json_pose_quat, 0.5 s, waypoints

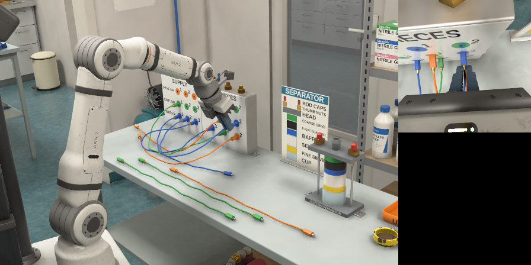R 605 201 105, 46 12 -88, 24 -97 0, 7. Base. Camera -160 -1192 722, 40 84 -37, 89 -45 -6
{"arm": {"position": [0.605, 0.201, 0.105], "rotation": [0.030, -0.963, -0.118, -0.242], "gripper": 0.007}, "base": [0.000, 0.000, 0.000]}

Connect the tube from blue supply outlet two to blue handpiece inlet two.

{"arm": {"position": [0.601, 0.201, 0.105], "rotation": [0.033, -0.959, -0.117, -0.257], "gripper": 0.019}}
